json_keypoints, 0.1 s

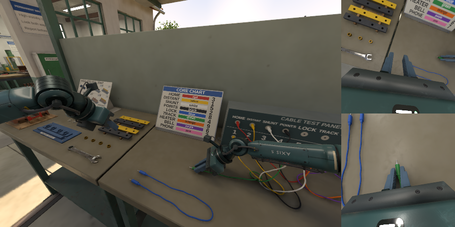R 508 -64 16, 13 62 -77, 98 -21 0, 12. L 478 280 226, 60 -11 -79, -18 -98 0, 26. Base. Camera 120 11 466, 90 11 -43, 12 -99 0
{"right": {"points": [491.7, -138.8, 108.3, 491.9, -60.9, 15.6, 523.5, -67.7, 15.6]}, "left": {"points": [405.6, 293.1, 321.1, 473.4, 257.5, 226.0, 481.7, 302.3, 226.1]}, "base": [0.0, 0.0, 0.000]}

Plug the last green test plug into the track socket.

{"right": {"points": [491.8, -138.2, 106.6, 497.8, -61.7, 13.8, 517.4, -65.9, 13.8]}, "left": {"points": [406.0, 293.2, 321.0, 473.8, 257.7, 225.8, 482.1, 302.4, 225.9]}, "base": [0.1, 0.0, 0.000]}
